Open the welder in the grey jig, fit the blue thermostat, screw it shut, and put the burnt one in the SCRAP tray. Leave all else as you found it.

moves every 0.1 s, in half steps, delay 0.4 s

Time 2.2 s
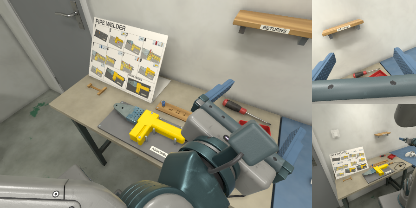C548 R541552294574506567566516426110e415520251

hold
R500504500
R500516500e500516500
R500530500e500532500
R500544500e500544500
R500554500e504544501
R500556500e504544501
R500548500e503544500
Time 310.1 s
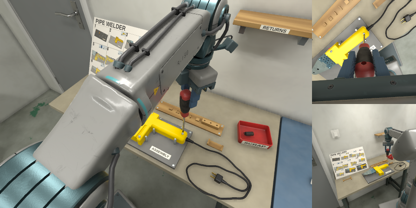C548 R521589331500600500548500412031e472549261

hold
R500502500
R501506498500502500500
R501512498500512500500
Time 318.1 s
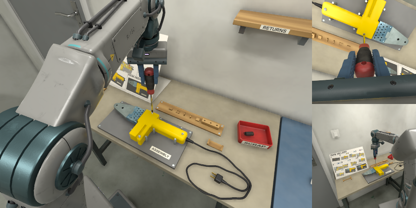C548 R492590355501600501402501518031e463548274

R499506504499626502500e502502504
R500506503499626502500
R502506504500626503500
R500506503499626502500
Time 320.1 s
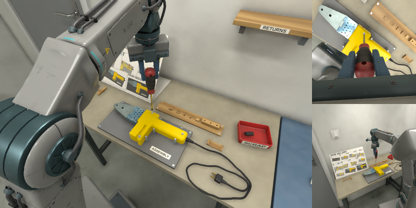C548 R492587357500600500596500529031e459548278

R500500497500372500500
R500500497500374500500
R501500496500374500500
R501500496500372500500e511502493
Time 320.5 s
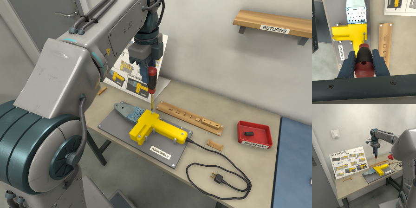C548 R492587356500600500527500596031e461548276

R501500496500372500500
R503500497500372500500
R503500500500372500500
R503500500500372500500
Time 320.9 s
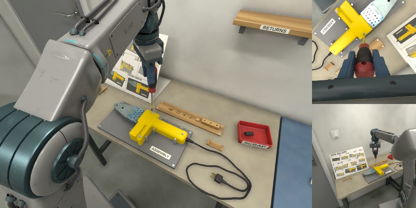C548 R492587355500600500441500581031e462548275

R504500498500372500500
R503500500502372501500e521504494
R503500503500372500500
R506500502500374500500
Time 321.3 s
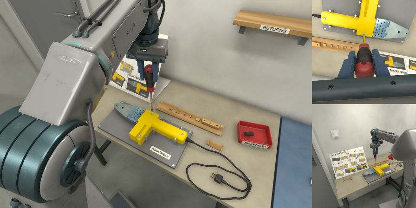C548 R492587355500600500400500504031e464548274

R502500501500374500500
R500500503502372501500
R502500504502372501500e537512497
R502500504500380500500
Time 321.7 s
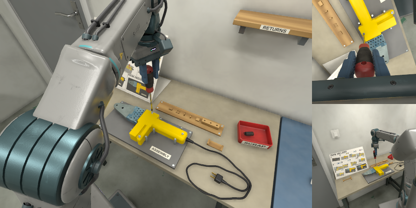C548 R493587355500600500426500432031e467549274

R502500501500422500500
hold
hold
R500500500500500500500
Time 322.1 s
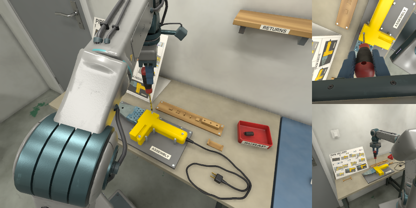C548 R493588356500600500516500401031e475551273

hold
R500502500500502500500
R500512500500514500500
R500520500500532500500
R498516499500568500500
R500506497500600500500
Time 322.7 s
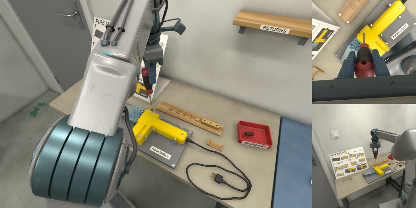C548 R493588356500600500530500405031e476552273

R500502497500620500500
R498502499500624500500
R497504497498624499500
R497504497498624499500e483494502
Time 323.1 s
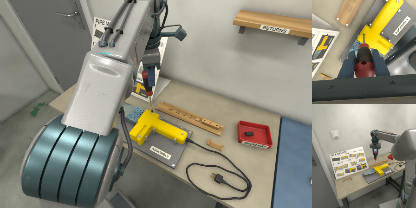C548 R493590356500600500506500400031e473551273

R497504497500626500500
R498504499499626502500
R497504500499624502500
R496504502497624500500
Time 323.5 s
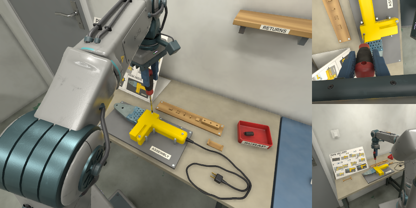C548 R493590355500600500422501438031e466549273

R496504502499624502500
R496504502499624502500
R499504502499626502500
R497504503499626502500
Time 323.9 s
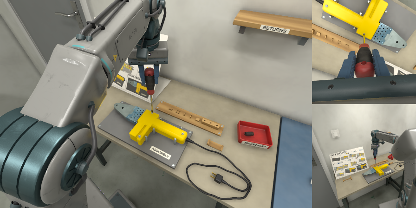C548 R492590355500600500402500520031e463548274

R497504503499624502500
R497504503497624500500
R500504503499624502500e502502504
R502504501499626502500
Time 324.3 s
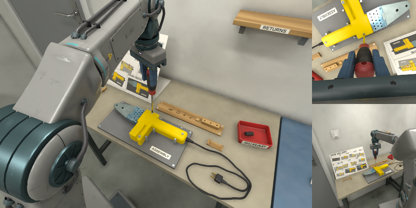C548 R492590356500600501453500588031e461548275

R502504501499626502500
R502504501497624500500
R502504501497624500500
R503502500499616502500
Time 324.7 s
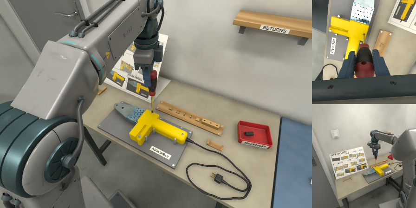C548 R492590356500600500538499593031e460548276

R503490500499576502500
R500476500499524502500
R499478502498456499500
R497490500501404498500
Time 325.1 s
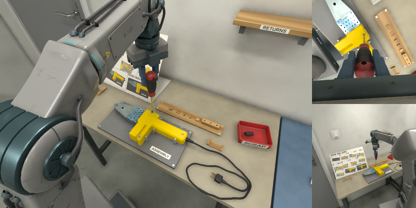C548 R493590356500600501595500530031e459548277

R497500497500378500500
R497500497502374501500e509500492
R497500497500372500500
R500500497500372500500
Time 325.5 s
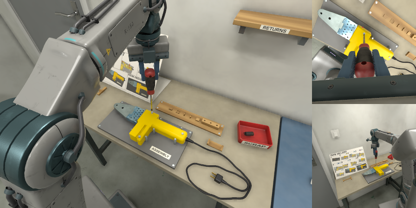C548 R492587357500600500596500529031e460548278

R498500496500372500500
R500500497499374502500
R501500496500374500500
R501500498502372501500
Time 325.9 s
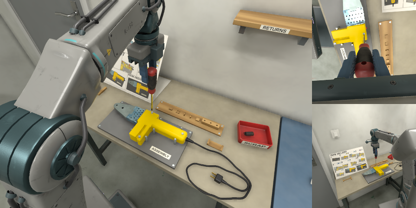C548 R492587356500600500537500593031e461548276

R501500496502372501500e514502493
R503500497500372500500
R504500498500372500500
R503500500500372500500
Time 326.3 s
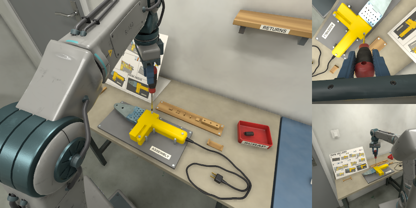C548 R492587356500600500461500592031e462548276

R503500500500372500500
R503500500500372500500
R503500503502372501500e525504495
R506500502502374501500
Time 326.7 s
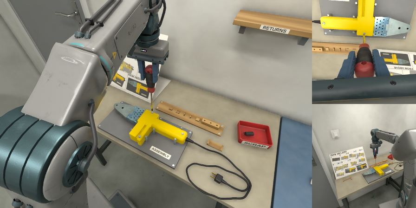C548 R492588355500600500404500527031e464548274

R503500503503374500500
R500500503501372498500e531510497
R500500503500372500500
R503500503500380500500
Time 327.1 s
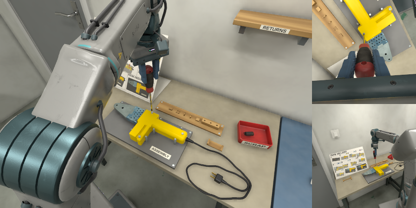C548 R493588356500600500426500432031e469549274

R499500502502422501500
hold
R500500500500494500500
hold
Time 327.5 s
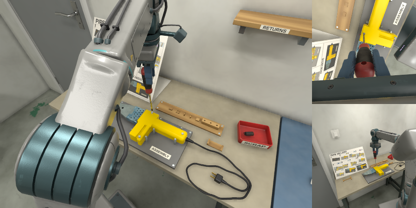C548 R494588356500600500507500400031e476552273

hold
R500510500500514500500
R500520497500534500500
R500518497500570500500
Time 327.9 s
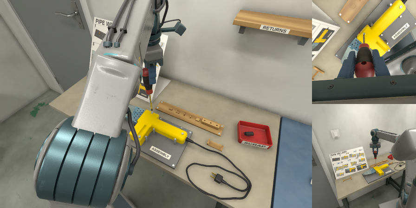C548 R493588356500600500530500405031e477552273

R498506496500602500500
R500502497498620499500
R500502497498624499500
R500504497500624500500
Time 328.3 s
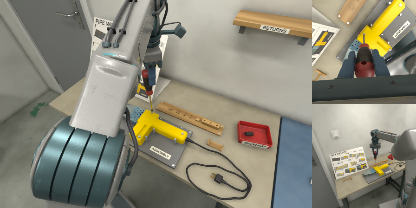C548 R493591356500600500515500401031e474551272

R497504497498624499500e480494502
R496504499498624499500
R497504500497624500500
R498504499499624502500
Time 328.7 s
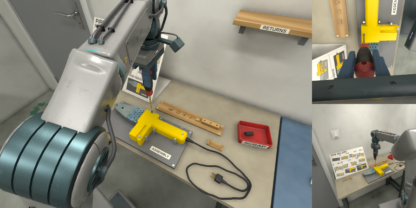C548 R493591355500600500437500422031e467549273

R497504500498624499500
R497504500498624499500
R496504502497626500500
R499504502499626502500
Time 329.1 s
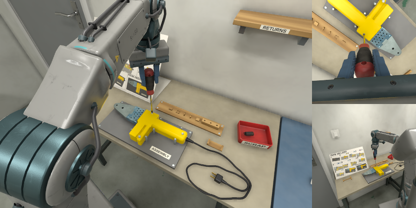C548 R492591355500600500400500499031e464548273

R499504502499624502500
R499504502497624500500e502502504
R500504503497624500500
R500504503499624502500
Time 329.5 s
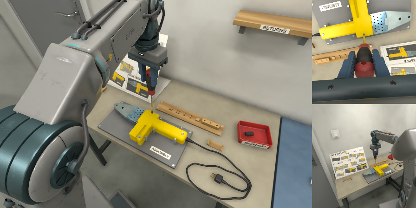C548 R492591355500600500435500576031e461547274

R502504501499624502500
R502504501498624499500
R503504503497624500500
R504504501497626500500
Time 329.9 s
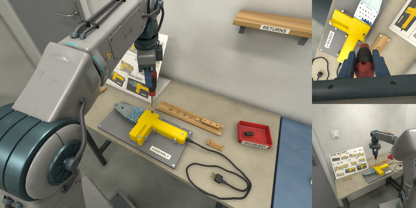C548 R492591356500600501517499599031e460548275

R504502501497618500500
R501490498498576499500
R500476500498522499500
R498476499500454500500
